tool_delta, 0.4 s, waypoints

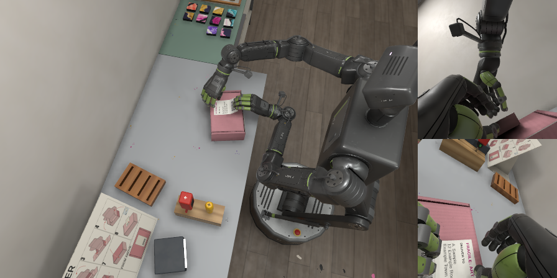R 19 1050 680, -5 100 -1, -59 -4 -81, 31, tips 15 24 124, 21 70 125, 4 70 126, -13 71 122, -27 73 109. L 117 1056 677, -88 42 21, 42 91 -4, 20, tips 15 -28 125, 21 -63 125, 4 -64 126, -13 -65 121, -27 -66 109. Base. Camera 2025, -1 90 43, 100 1 0

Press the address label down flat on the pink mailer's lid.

R500500500500500500501t499499500i500500500m500500500 L500500500500500500499t500500500i500500500m500500500r500500500l500500501 B500500500
